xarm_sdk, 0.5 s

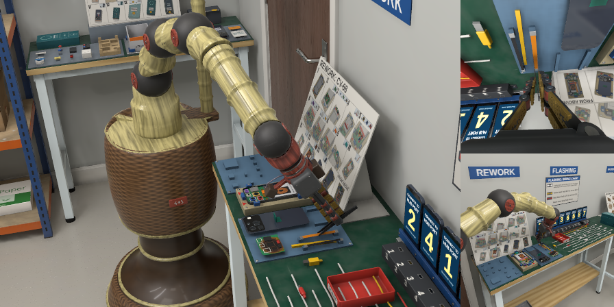R 805 247 860, 7 53 -85, -98 18 3, 7. Base. Camera 2009 -394 1782, -84 27 -48, 34 94 -7
arm.set_servo_cartesian([805.1, 246.9, 860.5, 178.3, 32.0, -101.1])
arm.set_gripper_position(47)
base.move(0.0, 0.0, 0.0)

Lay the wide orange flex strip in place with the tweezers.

arm.set_servo_cartesian([797.2, 246.9, 875.7, 178.4, 32.1, -101.1])
arm.set_gripper_position(43)
